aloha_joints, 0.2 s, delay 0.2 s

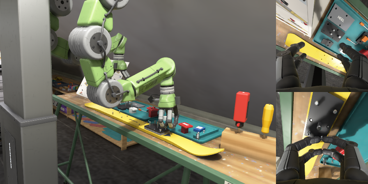R joints -1 -21 29 101 122 135 106, 392 -226 896, 5 -13 -99, 92 38 -1, 3, tips 18 -10 131, 18 9 130, -18 8 131, -18 -6 131. L joints 8 -24 79 54 125 141 -123, 469 251 996, 0 0 -100, 49 -87 0, 94, tips 18 55 147, 18 -55 147, -18 -55 147, -18 55 147. Torso joints 813. Base. Camera -366 -865 1249, 65 73 -20, 75 -66 4
[0.136, -0.415, 1.385, 0.943, 2.181, 2.466, -2.149, 0.74, 0.018, 0.055, 0.147, 0.018, -0.055, 0.147, -0.018, -0.055, 0.147, -0.018, 0.055, 0.147, -0.015, -0.366, 0.501, 1.767, 2.127, 2.353, 1.848, 0.03, 0.018, -0.010, 0.131, 0.018, 0.009, 0.130, -0.018, 0.008, 0.131, -0.018, -0.006, 0.131, 0.813, 0.000, 0.000, 0.000]

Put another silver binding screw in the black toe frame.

[0.136, -0.416, 1.385, 0.944, 2.181, 2.466, -2.150, 0.75, 0.018, 0.055, 0.146, 0.018, -0.055, 0.147, -0.018, -0.055, 0.147, -0.018, 0.055, 0.147, -0.011, -0.367, 0.483, 1.778, 2.154, 2.320, 1.870, 0.01, 0.018, -0.009, 0.130, 0.018, 0.008, 0.130, -0.018, 0.006, 0.130, -0.018, -0.004, 0.130, 0.813, 0.000, 0.000, 0.000]
